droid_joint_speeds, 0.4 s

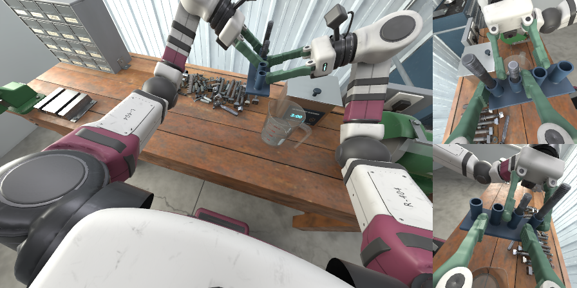R joints 61 18 67 -91 99 -55, 502 -10 282, -10 91 -40, 99 10 0, 59. L joints 67 21 64 -102 101 -47, 534 25 287, 4 -81 -58, -100 -8 4, 55. Torso joints 733. Camera 116 20 505, 48 15 -86, 30 -95 0

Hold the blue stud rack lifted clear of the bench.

[0.00, 0.00, 0.00, 0.00, 0.00, 0.00, 0.40, 0.06, -0.13, -0.05, -0.11, -0.05, 0.02, 0.54, 0.000]
